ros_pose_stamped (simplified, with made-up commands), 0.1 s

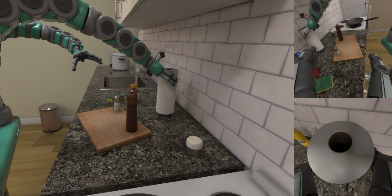R 845 -174 197, 80 1 -60, 1 -100 0, 88, tips 0 -55 146, 12 50 147, -12 50 147. L 518 140 242, 11 -92 -38, -96 -1 -27, 126, tips 0 75 145, 12 -74 147, -12 -74 147. Camera 335 -809 380, 49 80 -33, 86 -51 4
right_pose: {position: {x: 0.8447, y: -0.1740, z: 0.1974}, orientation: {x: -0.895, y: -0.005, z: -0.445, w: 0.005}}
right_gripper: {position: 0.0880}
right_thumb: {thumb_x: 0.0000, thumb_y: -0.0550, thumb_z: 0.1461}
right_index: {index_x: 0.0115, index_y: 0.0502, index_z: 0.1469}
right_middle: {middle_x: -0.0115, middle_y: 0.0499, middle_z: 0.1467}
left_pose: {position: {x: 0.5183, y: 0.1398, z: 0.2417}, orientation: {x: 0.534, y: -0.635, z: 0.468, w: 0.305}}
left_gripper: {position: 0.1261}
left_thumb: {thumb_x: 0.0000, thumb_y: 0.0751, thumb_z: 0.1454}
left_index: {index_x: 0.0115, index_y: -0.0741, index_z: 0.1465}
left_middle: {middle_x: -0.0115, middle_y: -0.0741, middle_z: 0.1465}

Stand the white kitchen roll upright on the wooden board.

right_pose: {position: {x: 0.7965, y: -0.1713, z: 0.2184}, orientation: {x: -0.895, y: 0.026, z: -0.445, w: -0.010}}
right_gripper: {position: 0.0733}
right_thumb: {thumb_x: 0.0000, thumb_y: -0.0458, thumb_z: 0.1469}
right_index: {index_x: 0.0115, index_y: 0.0415, index_z: 0.1470}
right_middle: {middle_x: -0.0115, middle_y: 0.0413, middle_z: 0.1468}
left_pose: {position: {x: 0.5182, y: 0.1399, z: 0.2418}, orientation: {x: 0.534, y: -0.635, z: 0.468, w: 0.305}}
